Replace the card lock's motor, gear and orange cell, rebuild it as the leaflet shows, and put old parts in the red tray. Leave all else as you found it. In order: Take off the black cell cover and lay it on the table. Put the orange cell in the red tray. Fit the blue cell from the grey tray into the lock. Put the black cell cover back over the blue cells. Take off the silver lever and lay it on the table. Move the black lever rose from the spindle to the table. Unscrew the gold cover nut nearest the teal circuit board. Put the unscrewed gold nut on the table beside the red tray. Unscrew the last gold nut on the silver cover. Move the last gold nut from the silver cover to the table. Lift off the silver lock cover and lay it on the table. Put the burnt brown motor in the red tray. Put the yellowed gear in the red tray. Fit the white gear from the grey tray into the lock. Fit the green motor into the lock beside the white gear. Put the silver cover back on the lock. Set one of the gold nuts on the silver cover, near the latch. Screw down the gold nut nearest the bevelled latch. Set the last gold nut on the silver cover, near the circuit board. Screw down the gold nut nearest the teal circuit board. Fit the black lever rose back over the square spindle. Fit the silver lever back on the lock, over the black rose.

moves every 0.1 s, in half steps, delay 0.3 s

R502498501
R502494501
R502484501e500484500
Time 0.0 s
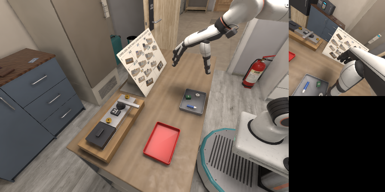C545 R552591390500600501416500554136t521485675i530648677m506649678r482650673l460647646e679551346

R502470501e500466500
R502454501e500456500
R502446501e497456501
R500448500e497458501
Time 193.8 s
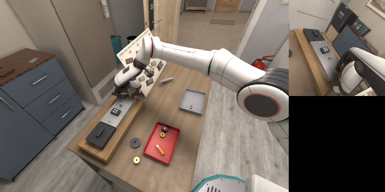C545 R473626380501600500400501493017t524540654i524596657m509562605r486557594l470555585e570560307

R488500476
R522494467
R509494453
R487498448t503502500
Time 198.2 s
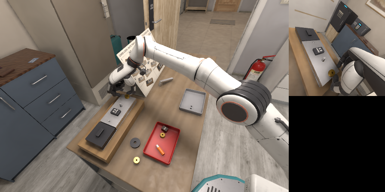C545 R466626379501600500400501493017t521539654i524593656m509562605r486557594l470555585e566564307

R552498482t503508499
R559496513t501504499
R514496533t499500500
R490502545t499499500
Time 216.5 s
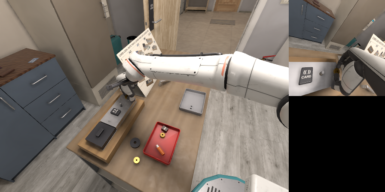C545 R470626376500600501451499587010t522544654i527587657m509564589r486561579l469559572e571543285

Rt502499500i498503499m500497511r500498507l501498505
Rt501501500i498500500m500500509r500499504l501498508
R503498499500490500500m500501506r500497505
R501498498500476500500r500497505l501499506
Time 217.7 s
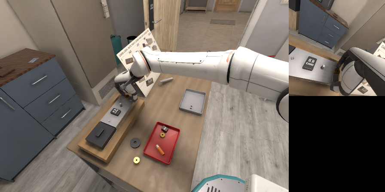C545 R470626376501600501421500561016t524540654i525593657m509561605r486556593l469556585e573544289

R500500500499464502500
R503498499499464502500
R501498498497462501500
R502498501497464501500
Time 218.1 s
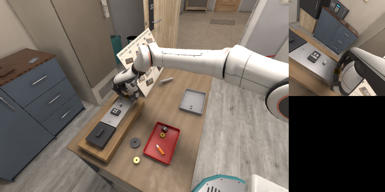C545 R470626376501600501407501536016t524540654i525593657m509561605r486557594l469556585e573548294

R502500501497464501500
R501498498497464501500
R501500498497474501500
R501500498497488501500
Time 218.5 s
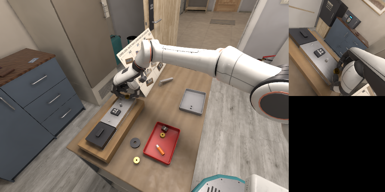C545 R470626376501600501400501509016t524540654i525593657m509561605r486557594l469556585e571554301

hold
R501498498
R503498499500500500500
Rt500505500i500495500
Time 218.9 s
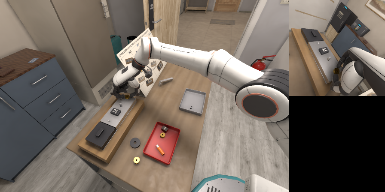C545 R470626376500600501400500493016t524540654i525593657m509561605r486557594l469556585e569558304

hold
Ri500495500
Rt500497500i501495500
Rt501500499i501496498r500500499l501500499
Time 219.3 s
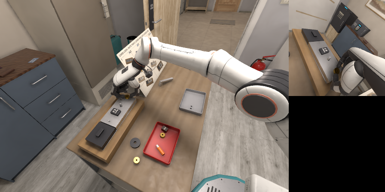C545 R470626376500600500400500493011t524544654i525590657m509561605r486557594l469556585e569558304

Rt501508496i502490495m500500496r500500496l501500497
Rt502516494i503485492l501501496
Rt502516494i503484492m500500495r500500496l501501496
R503496499500510500500t502517494i503483492m500500495r500500496l501501496
R503496499500524500500r500500496
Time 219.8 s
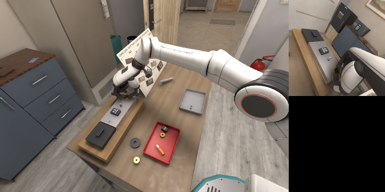C545 R470626376500600500400500493008t525545653i525587656m509562603r486557591l470556583e569559304

R503496499502534501500m500500496r500501496l500501497
R501498498502536501500i503482491m500500496r499501496l500501497
R502498496502536501500
R502498496502536501500m500500496r499501496l500501497
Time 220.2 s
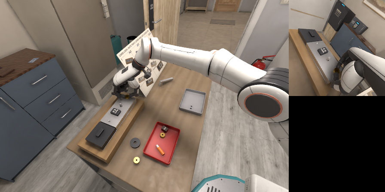C545 R470626376501600500400501505007t525546654i526586656m509562597r486557587l470557578e571554301

R502498496502538501500
R502498496500538500500m500501497l500501497
R502498496501536498500m500502498r500502498
R502498496503536499500
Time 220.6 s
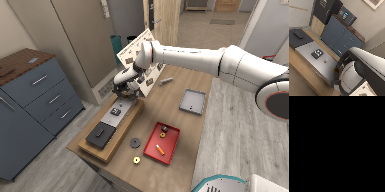C545 R470626376500600500405500532007t524546654i527586657m509562592r486558582l469559574e573547294

R502498496503536499500
R502498496503536499500
R502498496500536500500
R502498496500536500500
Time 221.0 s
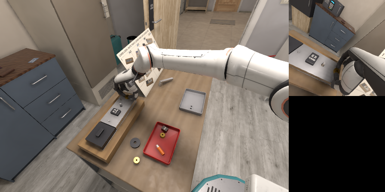C545 R470626376500600500418500557008t524546654i527586657m509564590r486560580l469559572e574544290

R500498496503534499500
R499498497503530499500
R499498497503524499500
R501498498501518498500
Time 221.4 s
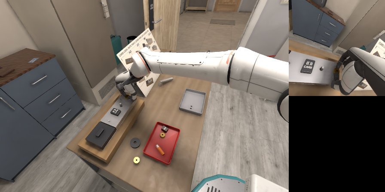C545 R471626376499600500439500579008t524546654i527586657m509564590r486560580l469559572e573543286

R499498497501512498500
hold
hold
Rt504516493i502483491m500500499r500501499
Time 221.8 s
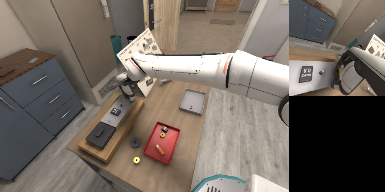C545 R471626376500600500450500587008t524546654i527586657m509564590r486560580l469559572e571543285

Rt502508497i501492496r500501500
Rt500499500i501500500m500500501r500499500
Ri500501500m500500501r500499500
R501498498t500498500i500502500
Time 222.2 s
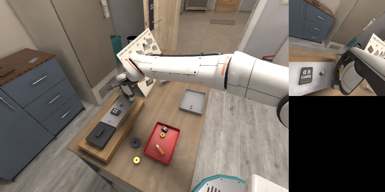C545 R471626376500600500451500587008t524546654i526586657m509564589r486561579l469559572e571543285

Rt500498500i499502500
Rt500497500i500503500
Rt500496500i499505499m500499506r500500505l500499502
Rt501498500m500498510r500499505l501497508
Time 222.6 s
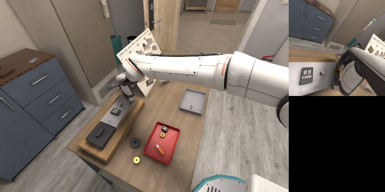C545 R470626376500600500451500587012t523543654i526589657m509564590r486559580l469559572e571543285

Ri499502500m500498511r500498510l500498505
Ri499500500m500500508l501497505
R502498501500490500500m500500505r500499506l501498504
R502498501500474500500t500500501
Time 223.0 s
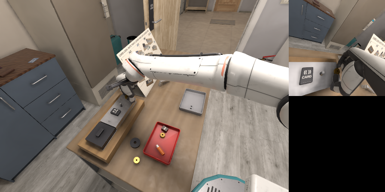C545 R470626376500600500451500587016t524540654i525593656m509561601r486558588l469557578e571543285

R502498501500466500500m500500502r500500503
R503498499499464502500l500500502
R502496501499462502500
R502496501499462502500l500501502
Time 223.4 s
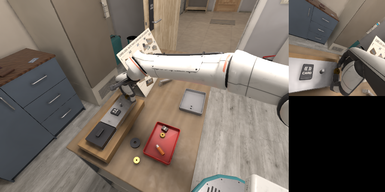C545 R470626376501600501436500577016t524540655i525593656m509561605r486557593l470555582e572543286

R500498500499462502500
R500500500499462502500
R502498501499464502500
R502496501499464502500
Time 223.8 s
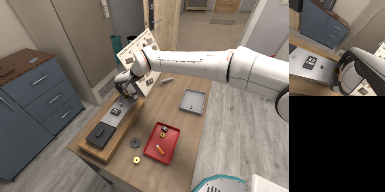C545 R470626376501600501418500558016t524540655i525593656m509562605r486557594l469555584e573544290

R500498500499462502500
R502500501497462501500
R503498499497464501500
R501498498497464501500
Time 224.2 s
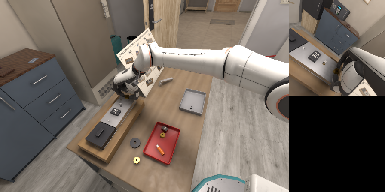C545 R470626376501600501406500533016t524540655i525593656m509562605r486557594l470555584e573548294

R500500500497462501500
R500500500499462502500
R503498499499474502500
R503498499497490501500
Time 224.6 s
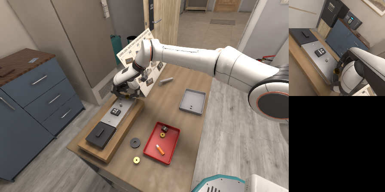C545 R470626376501600501400501505016t524540655i525593656m509562605r486557594l470555584e570554301

R501498498498498499500
hold
hold
Rt500505499i500495500
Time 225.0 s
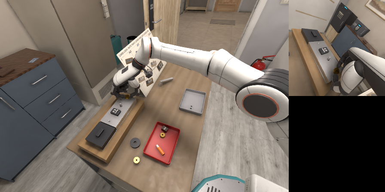C545 R470626376500600501400500493016t524540655i525593656m509562605r486557594l470555584e569558304

hold
Rt500504500i500495500
Rt500502500i500495500
Rt500497500i501495500
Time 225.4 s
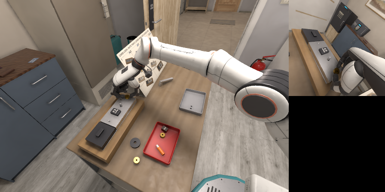C545 R470626376500600500400501493010t524544654i525589656m509562605r486557594l470555584e569558304

Rt500498500i500499500
Rt501506497i501494496m500500498r499500498l501500498
Rt501514495i502488493m500499495r500500496l501501496
Rt502517493i503483491r500500496
Ri503484492m500500495r500500496l501501496
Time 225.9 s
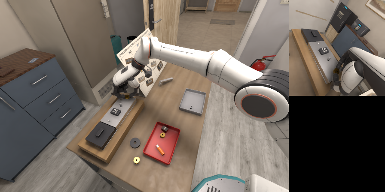C545 R470626376501600500400501493009t524544654i525586656m509562605r486557593l470555584e569559304

R503498499500508500500t502517494i503482492m500500495r500500496l501501497
R503498499500524500500t502517493r500500496l501501497
R503498499500534500500m500500496r500501496l500501497
R504498497502536501500m500500496r500501496l500501497
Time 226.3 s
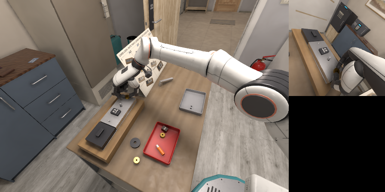C545 R470626376501600500400501496006t525546654i525585656m509561598r486557588l470557579e569558304

R504498497502536501500
R504498497502536501500m500501496r499501496l500501497
R504498497502538501500
R504500497500538500500
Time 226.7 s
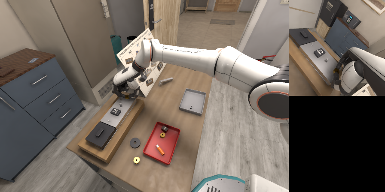C545 R470626376500600500402500522006t524546654i525585657m509561593r486558583l470558575e572550297

R504500497501536498500m500502498r500502499
R504500497501536498500
R502500496503538499500
R502500496503538499500r499502499l500500499
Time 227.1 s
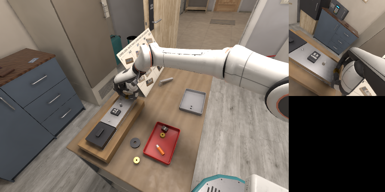C545 R470626376500600500412500548007t524546654i525585657m509563590r486559580l469559573e573546292

R502500496500536500500
R502500496500536500500
R502498496501534498500
R502498496501530498500
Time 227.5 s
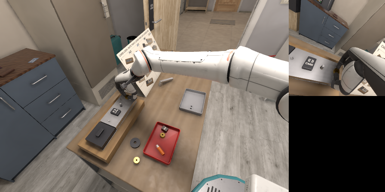C545 R470626376499600500432500573007t524546654i525585657m509564589r485561579l469559572e573543288

R502498496503524499500
R502498496503518499500
R501498498501510498500
hold
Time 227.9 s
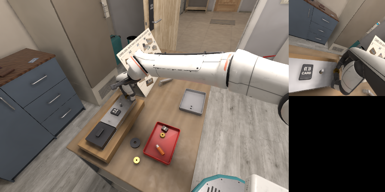C545 R471626376499600500447499585007t524546654i525585657m509564589r485561579l469559572e572543285

hold
hold
R501498498500502500500t502516493i503483491
Rt501508497i501492496
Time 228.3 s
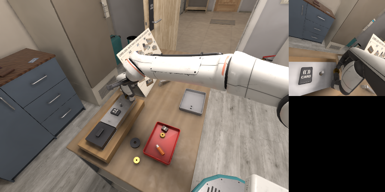C545 R471626376500600501451499587007t524546654i525585657m509564589r485561579l469559572e571543285

R501498498500500500500t500499500i500499500
Ri500501500
Rt500498500i500502500
Rt501498500i500502500
Rt501497500i500503500
Rt500495500i499506499m500498507r500500504l500499502
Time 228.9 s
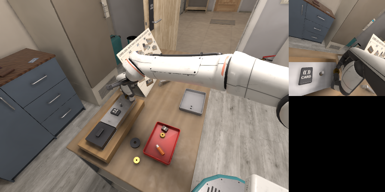C545 R470626376500600500451500587011t524544654i525587657m509564589r485561579l469559572e571543285

Rt500497500m500499508r500497508l501497508
Rt500499500m500499508r500498505l501498506
Rm499500509r500497508l502497505
R501498498500490500500m499499508r500498506l501498504
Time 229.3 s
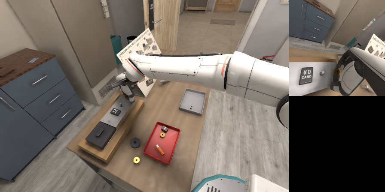C545 R470626376500600501451500587016t524540654i524593656m509562595r485560583l469557575e571544285

R501498498500474500500i500499500r500499506
R502498501500466500500m500500503l501500503
R502498501499464502500r500500502
R502496501499462502500l501501502
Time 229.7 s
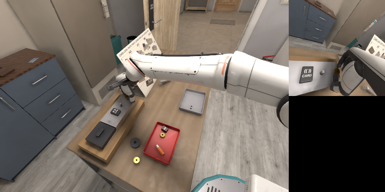C545 R470626376501600501443500582016t524540654i524594656m508561604r486557592l470554582e571543286

R502496501499462502500
R502496501499462502500l500501501
R502500501499464502500
R502500501499464502500
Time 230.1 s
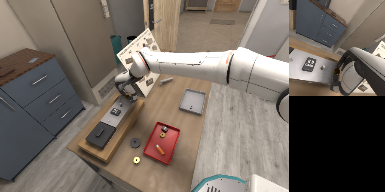C545 R470626376501600501423500564016t524540654i524593656m509561605r486557594l470555584e573544289

R502498501499462502500
R500496500499462502500
R500498500497464501500
R500498500497464501500
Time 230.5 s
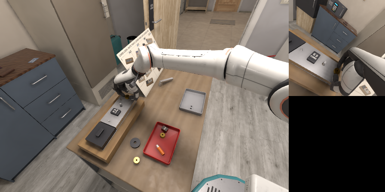C545 R470626376501600501407500536016t524540654i524593656m509562605r486557594l470556585e573546293

R502500501497462501500
R503498499497462501500
R501498498499462502500
R501498498499474502500
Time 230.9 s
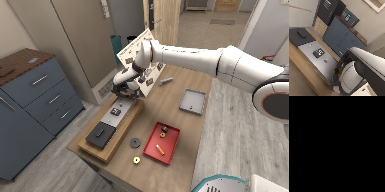C545 R470626376501600501401501512016t524540654i524593656m509562605r486557594l470556585e571552299

R501500498497488501500
hold
hold
hold
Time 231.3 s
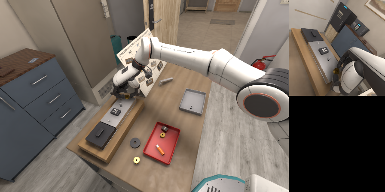C545 R470626376500600501400500493016t524540654i524593656m509562605r486557594l470556585e569558304

Rt500505500i500495500
hold
Ri501495500
Rt500497500i501495500
Rt500497500i501495500
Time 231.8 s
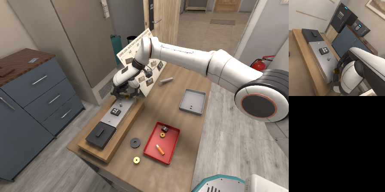C545 R470626376500600500400500493011t524543654i525590657m509561605r486557594l470556585e569559304

Rt500502499i500497498
R503498499t501510496i501491495m500500496r500500496l500501497
Rt502517494i503485492m500499495l501500496
Rt502516494i503484492m500500495r500500496l501501496
